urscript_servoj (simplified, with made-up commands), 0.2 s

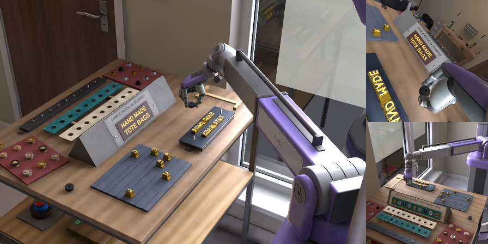R joints 42 90 249 35 -76 -71, 684 -431 67, 0 1 -100, 91 41 0, 20, tips 15 28 122, 23 63 123, 6 63 123, -8 29 71, -16 30 61. Torso joints 621. Base. Camera -88 932 1021, 42 -72 -55, -86 -51 1
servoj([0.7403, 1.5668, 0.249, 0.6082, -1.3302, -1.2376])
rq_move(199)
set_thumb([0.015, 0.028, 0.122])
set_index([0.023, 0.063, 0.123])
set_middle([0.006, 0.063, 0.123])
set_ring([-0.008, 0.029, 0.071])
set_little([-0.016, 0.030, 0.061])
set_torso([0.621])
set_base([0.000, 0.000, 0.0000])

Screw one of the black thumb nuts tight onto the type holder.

servoj([0.7726, 1.5831, 0.244, 0.6134, -1.3631, -1.2541])
rq_move(240)
set_thumb([0.015, 0.041, 0.118])
set_index([0.022, 0.057, 0.122])
set_middle([0.005, 0.057, 0.121])
set_ring([-0.008, 0.028, 0.067])
set_little([-0.016, 0.030, 0.060])
set_base([0.000, 0.000, 0.0001])
